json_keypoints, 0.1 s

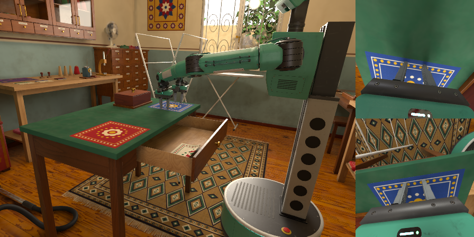R 747 -185 795, 0 12 -99, -100 -1 0, 40. L 748 36 795, 0 -13 -99, 100 0 0, 40. Base. Camera 91 1273 1148, 39 -87 -29, -91 -42 4
{"right": {"points": [747.3, -199.0, 913.9, 777.4, -184.3, 794.9, 717.6, -184.8, 794.7]}, "left": {"points": [748.2, 51.4, 913.8, 777.9, 36.2, 794.8, 718.1, 36.1, 794.9]}, "base": [0.0, 0.0, 0.000]}

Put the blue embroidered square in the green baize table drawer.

{"right": {"points": [747.4, -198.4, 911.1, 776.9, -184.3, 791.8, 717.1, -185.2, 791.9]}, "left": {"points": [748.1, 50.8, 910.0, 777.8, 35.7, 790.9, 718.0, 35.5, 791.0]}, "base": [0.0, -0.1, 0.000]}
